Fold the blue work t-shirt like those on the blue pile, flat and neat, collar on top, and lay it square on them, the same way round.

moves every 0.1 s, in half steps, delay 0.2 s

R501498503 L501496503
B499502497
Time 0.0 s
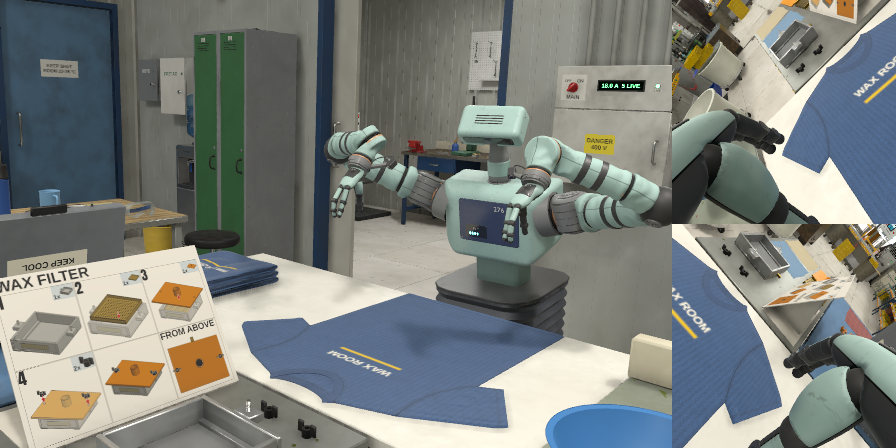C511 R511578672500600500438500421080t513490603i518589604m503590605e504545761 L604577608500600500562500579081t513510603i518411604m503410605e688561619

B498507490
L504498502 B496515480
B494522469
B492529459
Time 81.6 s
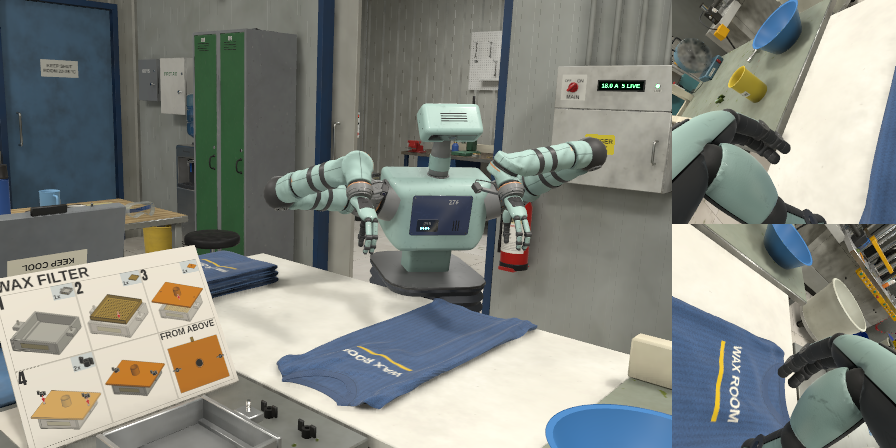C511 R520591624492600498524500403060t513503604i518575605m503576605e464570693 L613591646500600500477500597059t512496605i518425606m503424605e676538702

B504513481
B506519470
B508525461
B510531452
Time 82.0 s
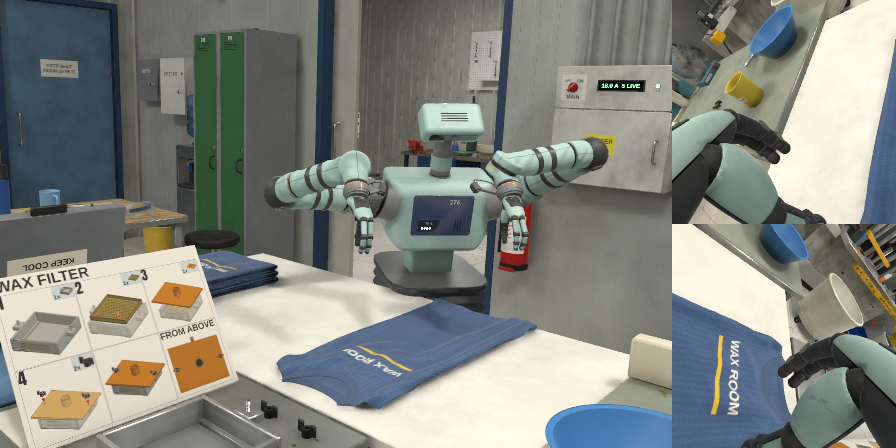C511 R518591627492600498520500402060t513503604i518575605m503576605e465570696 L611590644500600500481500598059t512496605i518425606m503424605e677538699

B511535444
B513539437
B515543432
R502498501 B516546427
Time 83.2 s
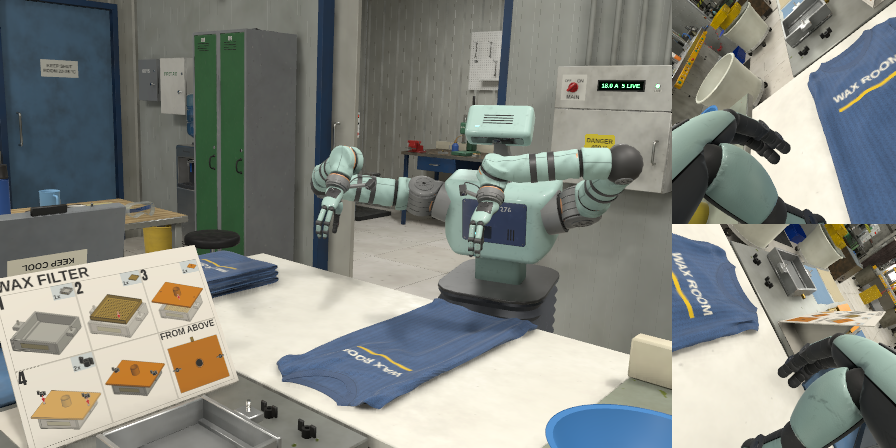C511 R498591664492600503459500409060t513503604i518575605m503576605e494570751 L585591624499600500541500591059t512496605i518425606m503424605e669538632

B512534446
B510529454
B507523463
B505517472
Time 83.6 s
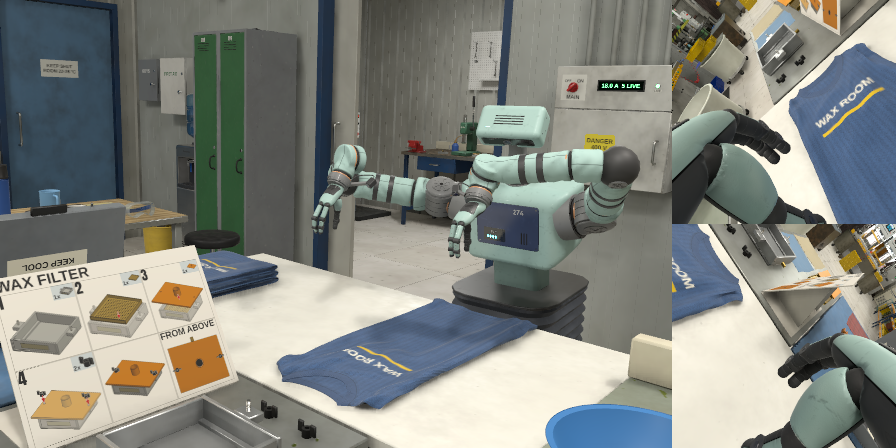C511 R497590677493600505443500418060t513503604i518575605m503576605e509570764 L575591622499600500557500582059t512496605i518425606m503424605e659538614

B503511483
B501505493
hold
hold
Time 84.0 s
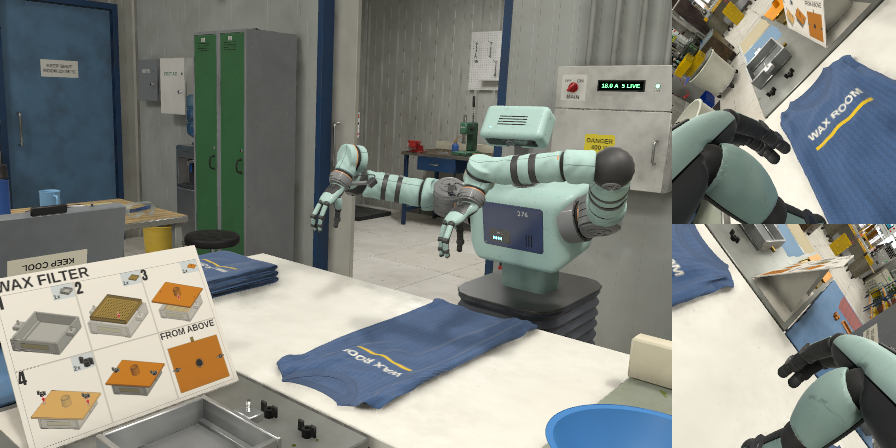C511 R497591682493600505437500422060t513503604i518575605m503576605e517570769 L571591621499600500563500578059t512496605i518425606m503424605e653538606

hold
hold
hold
hold
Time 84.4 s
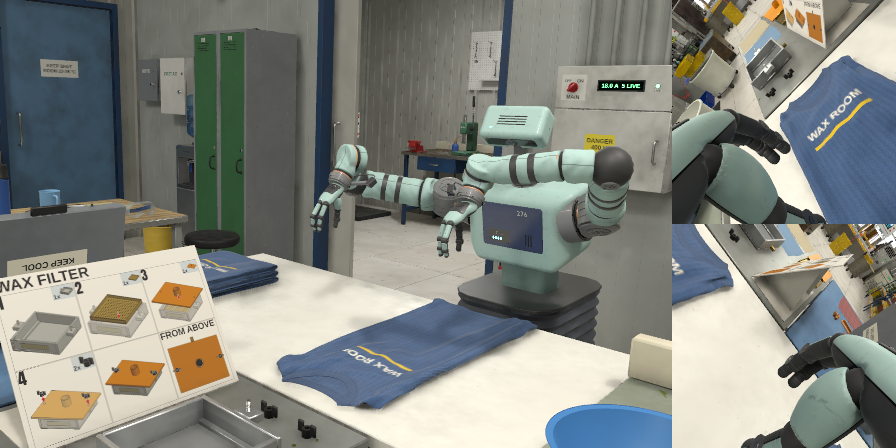C511 R497591682493600505437500422060t513503604i518575605m503576605e517570769 L571591622500600500563500578059t512496605i518425606m503424605e653538606

hold
hold
R510502493 L503504497
R517508486498500499500t500498500i500502500m500502500 L506510492t500502500i500498500m500498500
R523514478 L508514488
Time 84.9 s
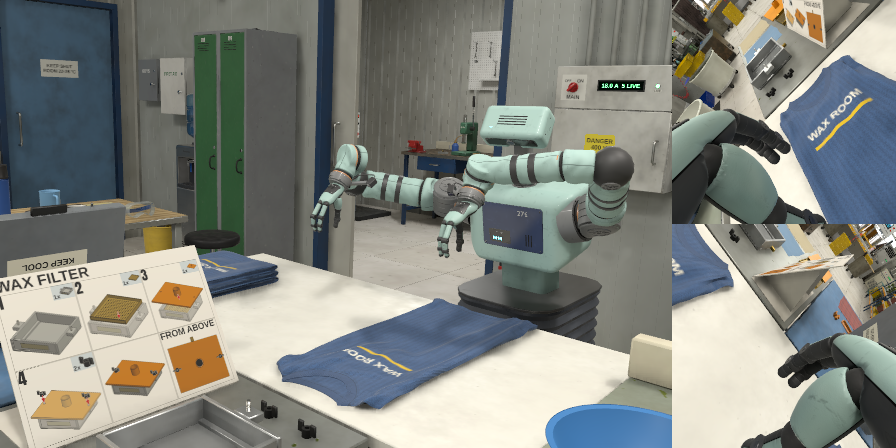C511 R497591682493600505437500422060t513503604i518575605m503576605e517570769 L571591622499600500563500578059t512496605i518425606m503424605e653538606

R528518473499500497500t500498500i500502500m500502500 L508518488501500503500t500503500i500497500m500497500
R529522470499502497500t500498500i500502500m500502500 L509524486501502503500
R536526466497502497500t500498500i500502500m500502500 L508526482502502501500t500503500i500498500m500497500
R541530459t500497500i500502500m500502500 L510530478502500501500
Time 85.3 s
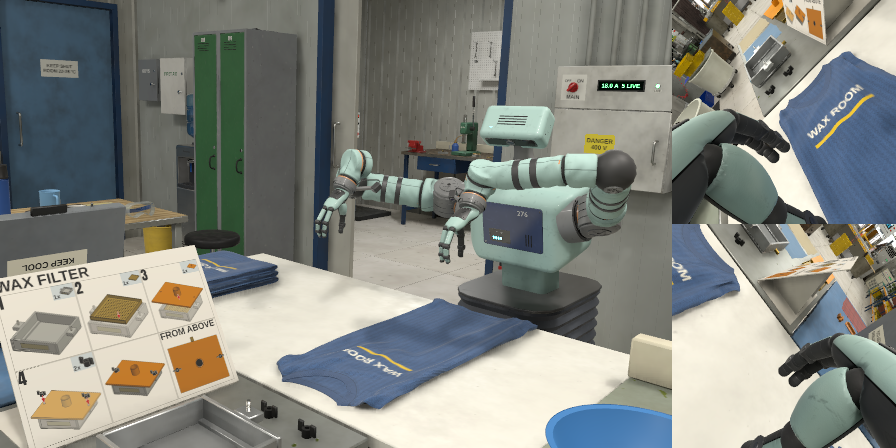C511 R501594678494600504437500422063t513502604i518577605m503577605e516572765 L571594619499600500563500578063t512498605i518422606m503422605e654540604

R542534456497500497500i500502500m500502500 L510534478503502503500t500503500i500497500m500497500
R546536453495502496500t500498500i500503500m500503500 L513540477
R549540450495502496500 L512542475501500503500
R550542448495502496500t500499500 L510544474503502503500
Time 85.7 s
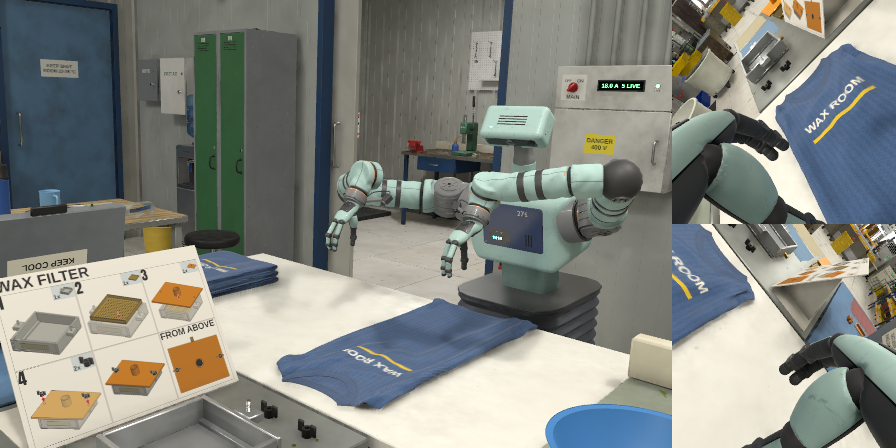C511 R509602669497600503436500423068t512499604i518580605m503580605e515577757 L573601615498600502564500577069t512501605i518420606m503419605e657545601

R551546446495502496500 L509544476503502503500
R549546450494502495500 L511546476503502503500
R546546453494502495500 L510546478503502503500
R541544459495502496500 L509544480503502503500
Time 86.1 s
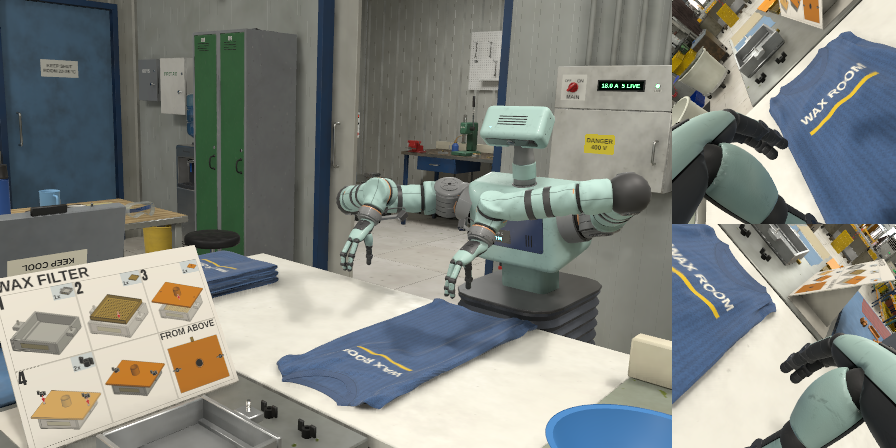C511 R520612657500600500435500424072t512497604i518582605m503582605e515583746 L575612609496600504565500576072t512503605i518418606m503418605e660552598

R536542466496500494500 L508542484503502503500
R529540470494500493500 L506540487503502503500
R522538475494502495500 L503540488
R515538483494502495500 L502538490501502503500
